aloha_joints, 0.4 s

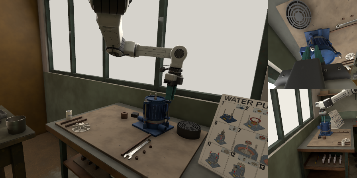R joints -64 72 100 108 -69 -93 34, 709 64 190, -7 8 -99, -98 -18 5, 19. Torso joints 568. Base. Camera 114 -444 378, 57 80 -20, 82 -58 4
[-1.122, 1.254, 1.745, 1.880, -1.203, -1.615, 0.596, 0.20, 0.568, 0.000, 0.000, 0.000]

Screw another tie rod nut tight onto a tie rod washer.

[-1.135, 1.151, 1.662, 1.885, -1.121, -1.739, -0.201, 0.20, 0.567, 0.000, 0.000, 0.000]
